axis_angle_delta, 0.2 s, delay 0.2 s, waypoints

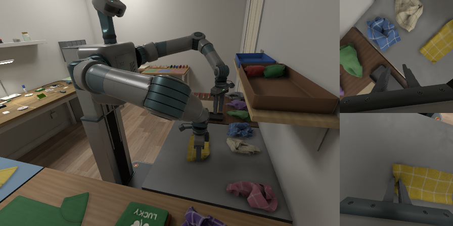R 526 -121 773, 0 3 -100, -11 99 3, 12. L 605 234 880, 0 0 -100, -57 -82 0, 45. Camera 591 -768 1377, -27 85 -46, 96 28 -5

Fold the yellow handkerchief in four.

right position: -0.2 0.6 -0.2; rotation: -0.99 0.13 -0.08 0.5; gripper: 0.6
left position: 0.0 0.0 0.0
